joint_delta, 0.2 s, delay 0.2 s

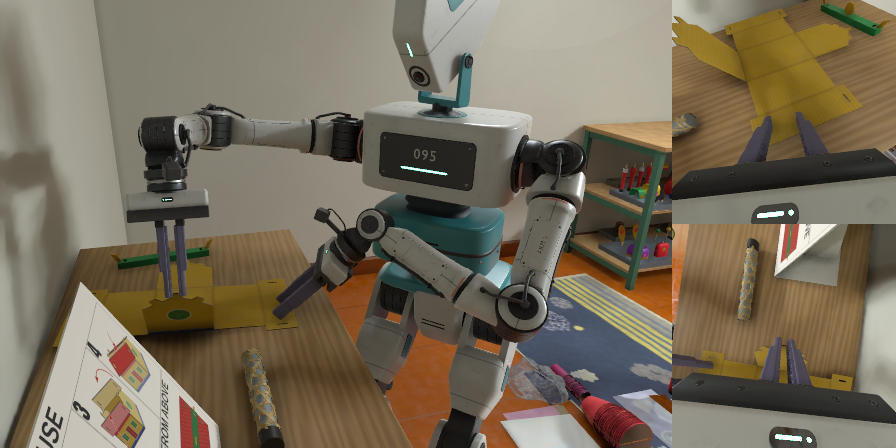R joints 99 47 -89 78 -81 81 -14, 593 -253 140, 22 22 -95, 73 -69 1, 11. L joints 49 5 -76 112 -151 73 32, 370 -198 19, 34 -63 -70, -88 -48 0, 44. Torso joints 256. Base. Camera 1148 394 579, -80 -48 -36, -52 86 1

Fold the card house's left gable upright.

R492670537636530475465497 L500499500498501502501501 B500500500
